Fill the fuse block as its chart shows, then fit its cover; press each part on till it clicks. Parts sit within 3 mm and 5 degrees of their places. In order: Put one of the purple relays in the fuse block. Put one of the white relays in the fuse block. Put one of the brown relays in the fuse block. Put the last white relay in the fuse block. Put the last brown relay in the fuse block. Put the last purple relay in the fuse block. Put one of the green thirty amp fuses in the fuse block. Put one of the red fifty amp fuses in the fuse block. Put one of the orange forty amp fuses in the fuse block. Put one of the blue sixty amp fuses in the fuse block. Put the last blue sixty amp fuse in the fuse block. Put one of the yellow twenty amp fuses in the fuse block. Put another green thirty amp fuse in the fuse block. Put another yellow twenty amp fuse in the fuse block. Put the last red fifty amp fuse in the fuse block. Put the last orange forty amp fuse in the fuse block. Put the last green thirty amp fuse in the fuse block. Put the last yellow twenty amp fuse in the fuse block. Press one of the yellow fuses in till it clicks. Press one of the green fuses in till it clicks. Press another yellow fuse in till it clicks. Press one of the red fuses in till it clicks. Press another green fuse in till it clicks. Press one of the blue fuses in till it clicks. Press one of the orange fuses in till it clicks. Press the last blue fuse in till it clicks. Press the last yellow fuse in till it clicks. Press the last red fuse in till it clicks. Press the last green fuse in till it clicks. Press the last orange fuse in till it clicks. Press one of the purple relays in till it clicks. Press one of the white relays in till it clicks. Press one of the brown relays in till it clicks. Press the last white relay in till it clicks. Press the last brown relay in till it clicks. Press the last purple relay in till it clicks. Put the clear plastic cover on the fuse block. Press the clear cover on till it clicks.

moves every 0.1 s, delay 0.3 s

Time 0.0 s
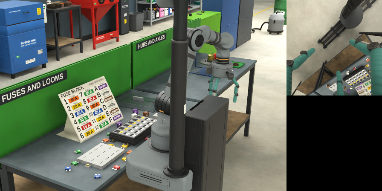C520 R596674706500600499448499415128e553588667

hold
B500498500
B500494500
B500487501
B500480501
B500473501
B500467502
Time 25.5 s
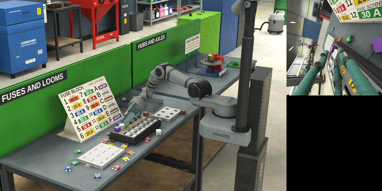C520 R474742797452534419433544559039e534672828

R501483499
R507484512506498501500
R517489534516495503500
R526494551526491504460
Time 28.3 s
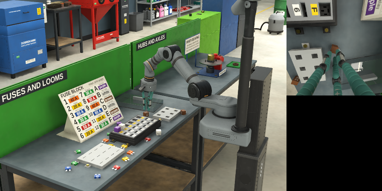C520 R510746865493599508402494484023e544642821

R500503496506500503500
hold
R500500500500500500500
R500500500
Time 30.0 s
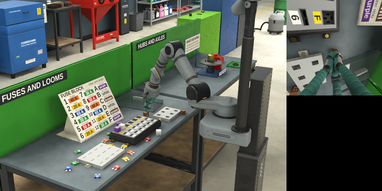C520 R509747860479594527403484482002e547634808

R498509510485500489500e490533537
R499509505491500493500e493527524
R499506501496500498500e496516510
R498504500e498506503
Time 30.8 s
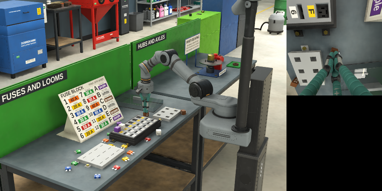C520 R508751865501600500401501484002e541650826

R496498504
R499495500503500502539
R501492495509500507500e506471476
R503491490514500511500e511461464
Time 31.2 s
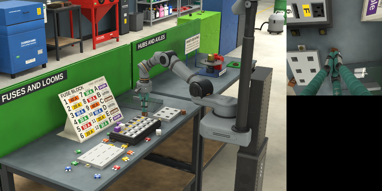C520 R506751868501600500401501484002e540653827

R504493487517500513500e513463462
R505496488516501513500e513471467
R504498494510501508500
R502500499504500503500
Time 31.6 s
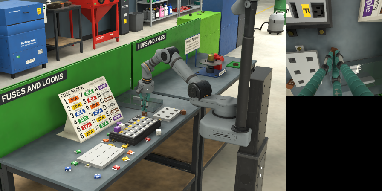C520 R506749866492599511402494483013e542643819

R500501501
hold
R501500500
R503504500500500499500
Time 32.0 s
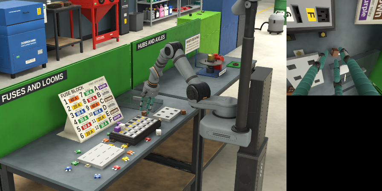C520 R507747863479594526403483482045e546635810

R504508501
R503511502
R503512501
R502510500
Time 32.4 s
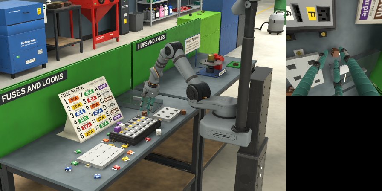C520 R508748863479594526403484482045e546635810

R501507500500499500460
R500505500500499500460
R500503500500500500460
R499501499500500500461
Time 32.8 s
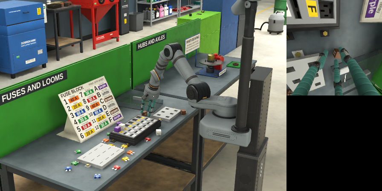C520 R509753863480594526403484482045e545638813

R500500499
hold
hold
hold
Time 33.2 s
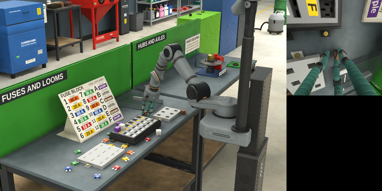C520 R509754863479594526403484481033e545639813

hold
R500488500500501500500
R499474499498502501500
R496463491489507505500
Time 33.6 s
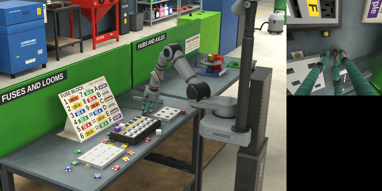C520 R509754863479594526403484481032e545638813

R491460482479513510500
R485466473472516512500
R481476466468517512500
R479483462466518510500
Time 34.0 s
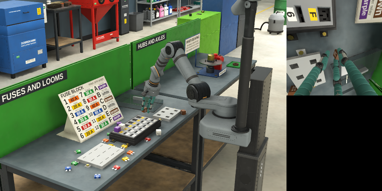C520 R509745861478595522403480488032e549633811

R479488462465518508500
R479492462463518505500
R479495462463516502500
R479497462463514499500
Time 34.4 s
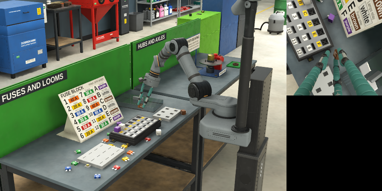C520 R502733848465593487408468524032e554631816

R480499463462513497500
R480500464462512495500
R480501464463510493500
R480503463465507491500
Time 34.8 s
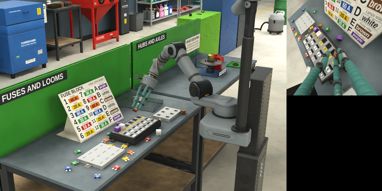C520 R493730831455575451419490558032e551641827

R481506464470504491500
R485510472480502494500
R491513482492501498500
R496509491498501500500
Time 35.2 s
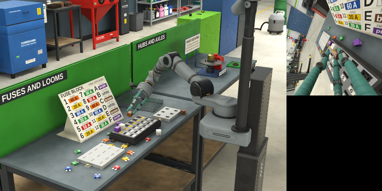C520 R484730816453545424430533563032e545659835

hold
hold
hold
R501506501501501500500
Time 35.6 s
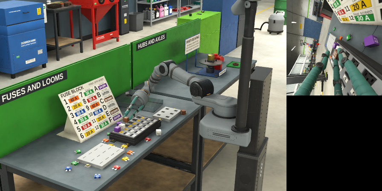C520 R479735807454533418433548557032e540669835

R501512501
R501512501500501500500
R500511501
R500510501
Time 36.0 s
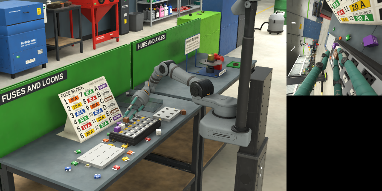C520 R480736807453534418434547558032e540669835

R500508500
R501506500
hold
R500503500501500499500
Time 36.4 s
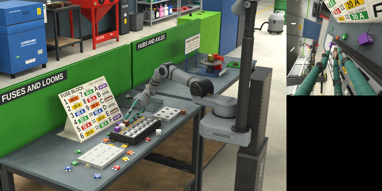C520 R480740807452533419434547558032e540673835

hold
R500503500501500499510
R501503500501500499507
hold
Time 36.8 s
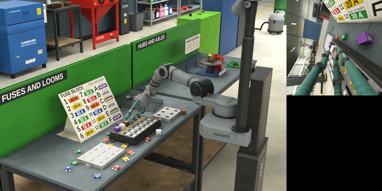C520 R480741807452533419434548558032e540674836

R500499500
R500498500
R499493500
R500487499
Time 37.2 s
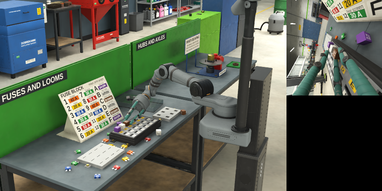C520 R480742807452534419435548559039e540674836

R500483499
R502483498502498502500
R513488494513487511500
R525493489524476520460
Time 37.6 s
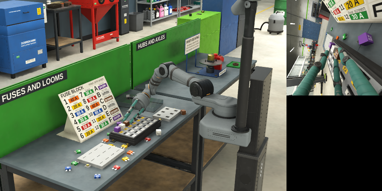C520 R480739807452534419435548559039e540671835

R527496488528470524500
R524499489526468524500
R522501491523465524500
R522502493521464524500
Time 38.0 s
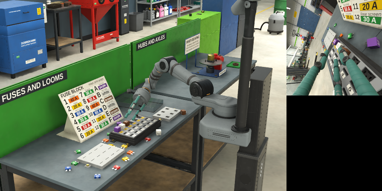C520 R485734805460543419419525553038e541661832

R523502494520462525500
R522502494518461525500
R520502495516461525500
R520502496515460524500
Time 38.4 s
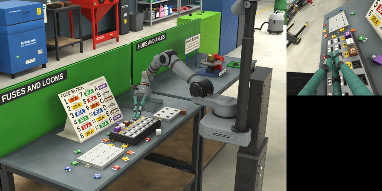C520 R495734801481561423403479507005e540650825

R520502496515460523500
R519503496515459523500
R518503497514458523500
R517503497514458521500
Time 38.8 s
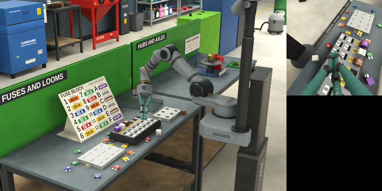C520 R505734799497576435430451447002e540640817

R516504497515458519500
R515504496516458517500
R514505495517458515500
R513507495517458513500
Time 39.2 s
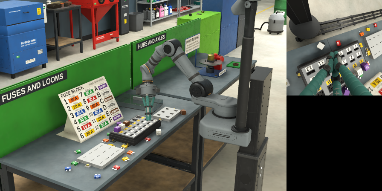C520 R513736798504588453494453412002e544630807

R512510495517459510500
R510513495517462507500
R507516496513471504500
R504518496509481501500
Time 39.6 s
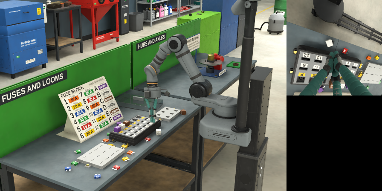C520 R519738796503598479558481421002e550621794

R502512499504491500500
R500504500
hold
hold
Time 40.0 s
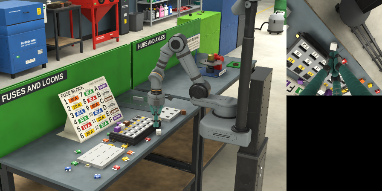C520 R522745794501600499588499453002e549620785

R506504502501499500500
R511508505
R510511505500499500500
R507512503
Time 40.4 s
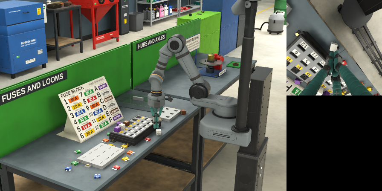C520 R522746794501600500589499455002e548620785

R503509501500499500500
R501505500500501500500
R500504500500507500500
R500504500500514499500
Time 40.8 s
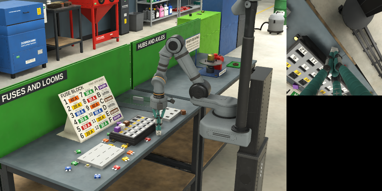C520 R526750795501600500590499456002e546622788

R499504500500522499500
R499504500500527500500
R499504500500524500500
R499503500500518500500
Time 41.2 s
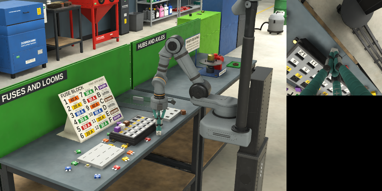C520 R527751795501600500585500448002e545622788

R499500500500511500500
R500495501499504500539
R503493504493500502500
R507492507487499505500
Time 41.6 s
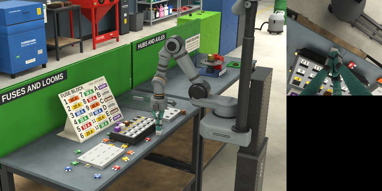C520 R526751795501600500564500423002e545622787

R508494510484498506500
R507496510482498507500
R503498506486498506500
hold
